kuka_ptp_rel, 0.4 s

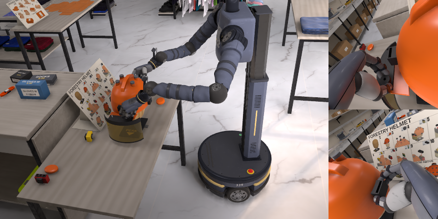R joints 38 13 -53 93 11 -40 102, 609 109 225, 21 88 -43, 97 -24 0, 29, tips 16 25 124, 25 69 125, 8 69 125, -10 43 56, -22 42 51. L joints 44 63 -45 89 57 -47 38, 630 407 199, 17 -19 -97, -97 -19 -13, 18, tips 17 -30 124, 24 -63 125, 6 -64 125, -10 -40 62, -21 -40 56. Torso joints 736. Base. Camera 340 1726 1163, 6 -81 -58, -100 -2 -9

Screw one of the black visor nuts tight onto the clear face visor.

R: PTP_REL {A1 -0.10, A2 0.02, A3 0.00, A4 -0.06, A5 -0.06, A6 0.16, A7 0.00}
R: GRIP(14.4)
L: PTP_REL {A1 -3.06, A2 -1.71, A3 3.85, A4 2.99, A5 -9.96, A6 -4.60, A7 11.01}
L: GRIP(27.7)
L: SET_thumb({thumb_x -0.5, thumb_y 14.2, thumb_z 2.4})
L: SET_index({index_x 1.2, index_y -10.4, index_z 0.9})
L: SET_middle({middle_x 0.0, middle_y -9.3, middle_z 1.2})
L: SET_ring({ring_x 0.1, ring_y 0.1, ring_z 1.4})
L: SET_little({little_x 0.0, little_y -0.6, little_z 1.6})
SET_torso({t1 1.1})
